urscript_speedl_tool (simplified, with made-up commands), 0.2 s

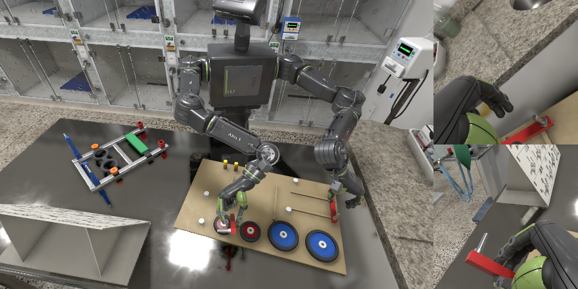R 50 601 306, 1 70 -72, -99 8 7, 8, tips 15 33 124, 24 56 125, 5 57 125, -10 43 56, -22 42 51. L 419 645 405, -1 100 1, -97 -2 25, 40, tips 15 -19 124, 23 -74 125, 7 -74 125, -10 -40 66, -21 -39 59. Base. Camera 725, 1 69 73, 100 -1 0

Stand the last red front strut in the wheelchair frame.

right: speedl(in_tool([0.000, 0.000, 0.000, 0.00, 0.00, 0.00]), a=5)
right: rq_move(255)
right: set_thumb([0.000, 0.000, 0.000])
right: set_index([0.000, 0.000, 0.000])
right: set_middle([0.000, 0.000, 0.000])
right: set_ring([0.000, 0.000, 0.000])
right: set_little([0.000, 0.000, 0.000])
left: speedl(in_tool([0.021, 0.003, 0.067, 0.06, 0.00, 0.00]), a=5)
left: rq_move(176)
left: set_thumb([0.000, -0.022, -0.001])
left: set_index([0.000, 0.025, 0.000])
left: set_middle([0.000, 0.024, 0.003])
left: set_ring([0.000, 0.000, 0.000])
left: set_little([0.000, 0.000, 0.000])
set_base([0.000, 0.000, 0.00])
